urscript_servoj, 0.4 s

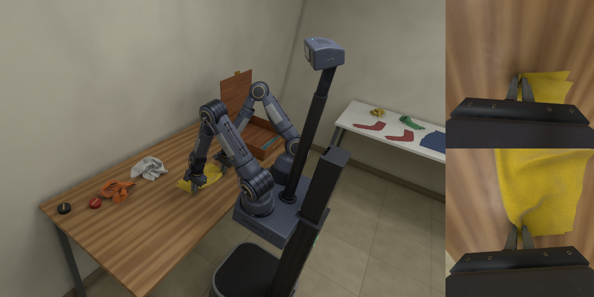R joints -23 53 -6 115 -43 23 -25, 392 -66 14, 5 0 -100, 100 -8 5, 10. L joints -15 47 -17 116 -27 18 -60, 412 172 14, 5 0 -100, 100 0 5, 8. Torso joints 592. Base. Camera -261 1013 1006, 44 -71 -55, -80 -59 11
servoj([-0.4094, 0.9212, -0.0999, 1.9997, -0.7490, 0.3944, -0.4296]) # right
rq_move(231) # right
servoj([-0.2629, 0.8287, -0.2880, 2.0264, -0.4784, 0.3078, -1.0539]) # left
rq_move(236) # left
set_torso([0.592])
set_base([0.000, 0.000, 0.0000])

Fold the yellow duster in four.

servoj([-0.4004, 0.9277, -0.0978, 1.9894, -0.7487, 0.3968, -0.4368]) # right
rq_move(244) # right
servoj([-0.2571, 0.8360, -0.2849, 2.0168, -0.4782, 0.3100, -1.0562]) # left
rq_move(237) # left
set_base([0.000, 0.000, -0.0001])
